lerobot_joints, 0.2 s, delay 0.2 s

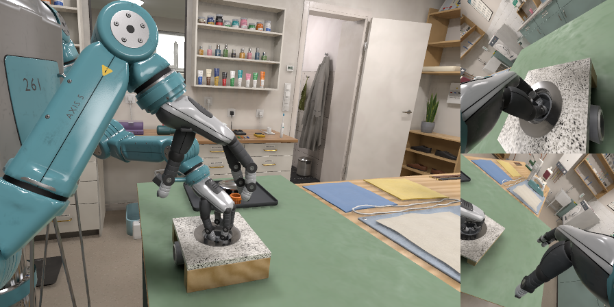R joints 20 16 -18 137 9 -114 26, 393 -187 256, 0 0 -100, 100 0 0, 96, tips 15 -12 123, 21 106 124, 4 106 125. L joints 22 12 -44 92 14 -61 13, 448 22 57, 4 -1 -100, -84 55 -4, 0, tips 16 -37 124, 16 -57 126, 6 -44 65. Torso joints 483. Base. Camera 350 -586 413, 18 95 -24, 98 -18 6
{"right_j1.pos": 20.4, "right_j2.pos": 15.8, "right_j3.pos": -17.9, "right_j4.pos": 137.2, "right_j5.pos": 9.5, "right_j6.pos": -114.5, "right_j7.pos": 26.1, "right_grip.pos": 100, "right_thumb_x.pos": 15.0, "right_thumb_y.pos": -11.9, "right_thumb_z.pos": 123.1, "right_index_x.pos": 21.2, "right_index_y.pos": 105.6, "right_index_z.pos": 124.3, "right_middle_x.pos": 4.0, "right_middle_y.pos": 106.2, "right_middle_z.pos": 125.3, "left_j1.pos": 22.3, "left_j2.pos": 11.6, "left_j3.pos": -44.3, "left_j4.pos": 92.2, "left_j5.pos": 13.9, "left_j6.pos": -60.8, "left_j7.pos": 12.6, "left_grip.pos": 0, "left_thumb_x.pos": 15.9, "left_thumb_y.pos": -36.7, "left_thumb_z.pos": 124.5, "left_index_x.pos": 16.4, "left_index_y.pos": -57.1, "left_index_z.pos": 125.7, "left_middle_x.pos": 6.5, "left_middle_y.pos": -44.2, "left_middle_z.pos": 64.7, "t1.pos": 483.0, "forward.pos": 0.0, "left.pos": 0.0, "turn_left.pos": 0.0}

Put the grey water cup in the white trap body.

{"right_j1.pos": 20.4, "right_j2.pos": 15.8, "right_j3.pos": -17.9, "right_j4.pos": 137.2, "right_j5.pos": 9.5, "right_j6.pos": -114.5, "right_j7.pos": 26.1, "right_grip.pos": 100, "right_thumb_x.pos": 15.0, "right_thumb_y.pos": -11.9, "right_thumb_z.pos": 123.1, "right_index_x.pos": 21.2, "right_index_y.pos": 105.6, "right_index_z.pos": 124.3, "right_middle_x.pos": 4.0, "right_middle_y.pos": 106.1, "right_middle_z.pos": 125.3, "left_j1.pos": 22.0, "left_j2.pos": 11.5, "left_j3.pos": -44.4, "left_j4.pos": 91.4, "left_j5.pos": 13.7, "left_j6.pos": -59.7, "left_j7.pos": 12.5, "left_grip.pos": 4, "left_thumb_x.pos": 16.1, "left_thumb_y.pos": -33.1, "left_thumb_z.pos": 124.5, "left_index_x.pos": 16.3, "left_index_y.pos": -61.1, "left_index_z.pos": 125.9, "left_middle_x.pos": 6.5, "left_middle_y.pos": -44.7, "left_middle_z.pos": 64.5, "t1.pos": 483.0, "forward.pos": 0.1, "left.pos": 0.1, "turn_left.pos": 0.0}
